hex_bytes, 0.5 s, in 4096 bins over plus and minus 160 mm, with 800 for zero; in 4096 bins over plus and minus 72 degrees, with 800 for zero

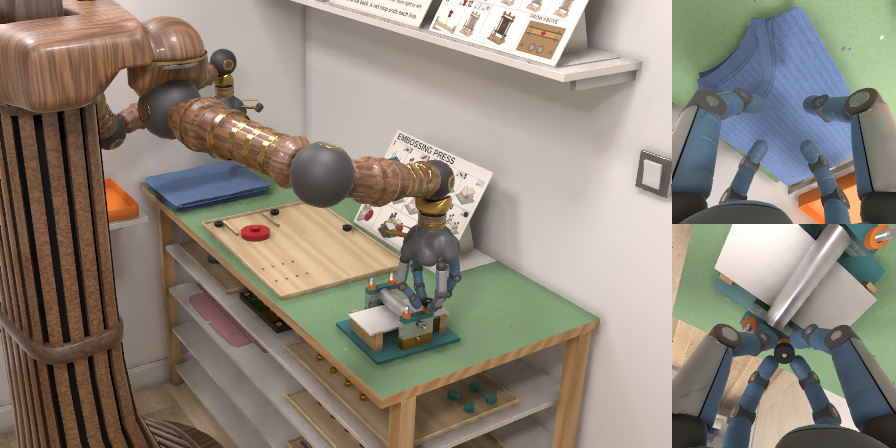R 209 911 1667, 0 100 0, 95 0 32, 29, tips 0 -24 178, 24 0 178, 0 24 178, -24 0 178. L -339 894 2619, 0 100 0, 63 0 -78, 70, tips 0 45 179, 45 0 179, 0 -45 179, -45 0 179. Base. Camera 1030, 0 40 92, 100 -1 0

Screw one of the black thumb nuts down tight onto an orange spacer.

7FE8007FA7FF80424ED5F8007EA80C80F80080D7F58158117F880080D800800800800800800A42800800800800800800800800800800800800800800800
